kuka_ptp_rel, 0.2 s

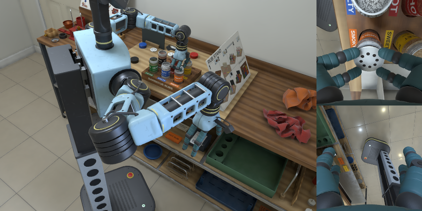R joints 63 129 -46 134 -62 93 -6, 242 -421 314, 0 0 -100, -95 -31 0, 112, tips 19 -66 131, 19 66 131, -19 66 131, -19 -66 131. L joints 84 43 -91 95 -95 86 83, 498 183 142, 0 0 -100, 85 52 0, 25, tips 19 20 109, 19 -21 109, -19 -20 108, -19 19 108. Torso joints 785. Base. Camera -139 -856 966, 33 66 -67, 91 -42 2

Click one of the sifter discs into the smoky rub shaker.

L: PTP_REL {A1 -0.26, A2 0.03, A3 -0.25, A4 0.01, A5 -0.23, A6 -0.42, A7 0.03}
L: GRIP(9.9)
